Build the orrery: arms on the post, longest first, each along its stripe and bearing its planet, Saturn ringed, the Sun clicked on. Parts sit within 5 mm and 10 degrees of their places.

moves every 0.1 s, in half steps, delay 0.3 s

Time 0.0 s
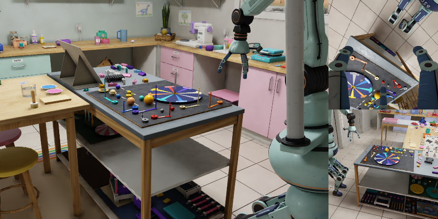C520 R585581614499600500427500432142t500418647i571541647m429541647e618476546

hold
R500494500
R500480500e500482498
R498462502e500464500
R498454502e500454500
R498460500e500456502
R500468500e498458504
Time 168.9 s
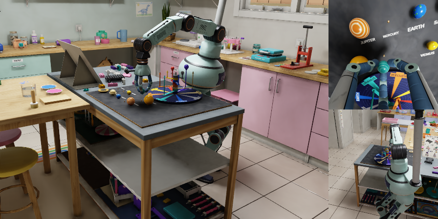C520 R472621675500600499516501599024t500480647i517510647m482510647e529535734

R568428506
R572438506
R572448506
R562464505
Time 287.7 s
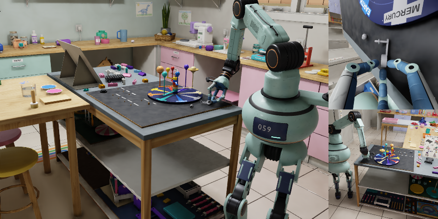C520 R568633664452570448572566522020t500480646i516510645m486507645e599511659

R502498504
R504496504
R506496506
R506496506
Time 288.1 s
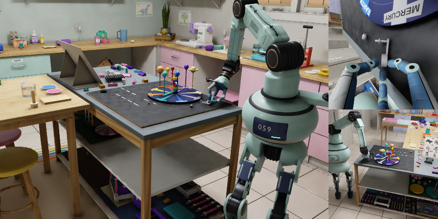C520 R568633664452570448572566522021t500480646i516510646m486508645e600511659

R508494506
R508494508
R510492510m498501500
R510490512t500499501i501500501m497502501
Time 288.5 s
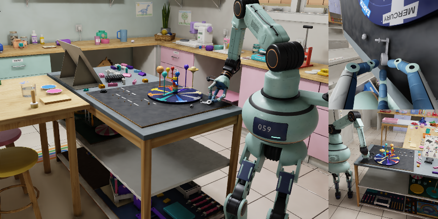C520 R569632665452570448572566522021t500480646i516510646m486508645e601510659

R512486514
R514482514i501500501m498502501
R514482512i501500500
R510484512i501500500m499501501
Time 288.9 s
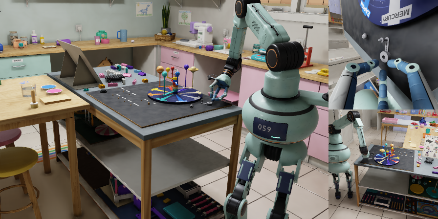C520 R571630668452570448572566522022t500480646i516510646m484508645e602509659

R506490508
hold
hold
R500500500
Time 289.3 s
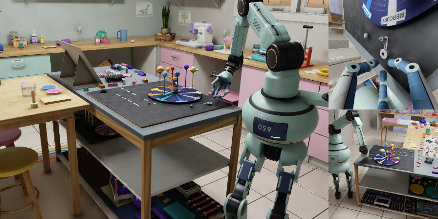C520 R574627670452570448572566522025t500479647i518510646m483510646e605508659

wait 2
R498490500500502496500t500494500i505503500m495503500
R496480498504504490500
R488486492513512474500
R478498483521520458500t500498500
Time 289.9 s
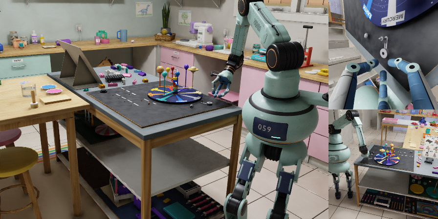C520 R574625671452571448573565521027t500478647i519511646m481511647e605507658

R472504479527528449500m499501500
R470506479533534445500
R472506481535534449500
R474506483535532457500
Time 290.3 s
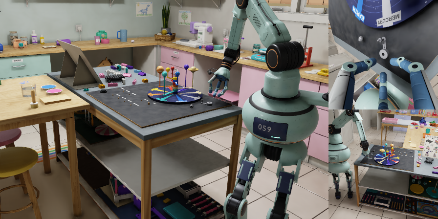C520 R571624669465585462588545518037t500473647i523513646m477513647e600498650

R478506487529526467500
R484504490523520477500
R490504494514512486500
R494502496506506494500
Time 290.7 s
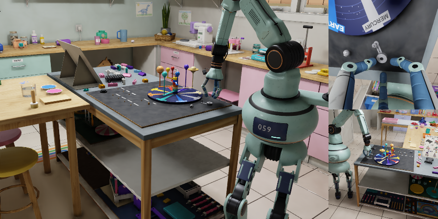C520 R566626666491599490600509502037t500473647i523513646m477514647e586489633

R496500500502504498500
R498500500
hold
hold
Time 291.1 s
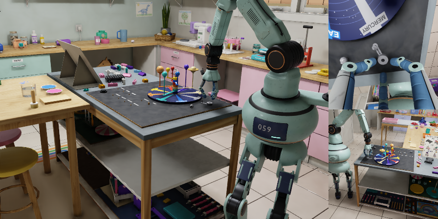C520 R564627665500600499600500494037t500473647i523513646m477514647e580488626

hold
R500510498
R500520498
R500528498
R500530498502498500500
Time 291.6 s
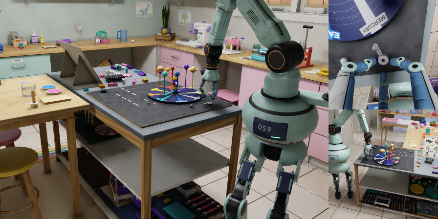C520 R564627665500600499600500493037t500473647i523513646m477514647e580488626

R500528498
R500522498
R500514500
R500510500
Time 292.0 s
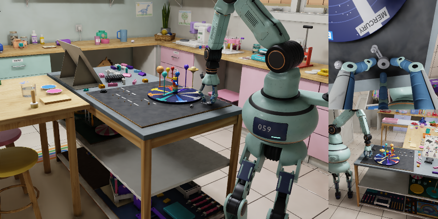C520 R564633664500600500600500494037t500473647i523513646m477514647e578491629

hold
hold
hold
hold
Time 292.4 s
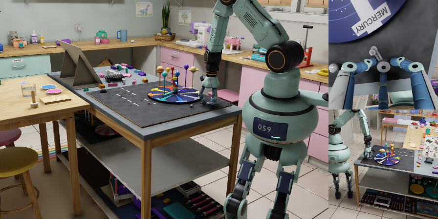C520 R564636664500600500600500494037t500473647i523513646m477514647e576494630

hold
Rt500506500i496498500m505497500
hold
Rt500506500i496498500m505497500
Rt500506500i496497500m505497500
Rt500504498i496497498m505497497
Rt500507497i491494496m510494495
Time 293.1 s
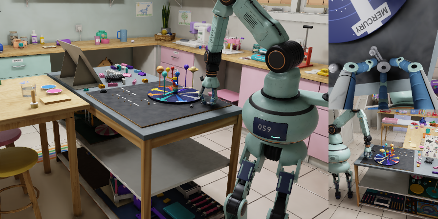C520 R564636664500600500600500494031t500477647i521512647m480512647e576494630

Rt500510494i485492492m515491491
Rm514492493
hold
Rt500510496
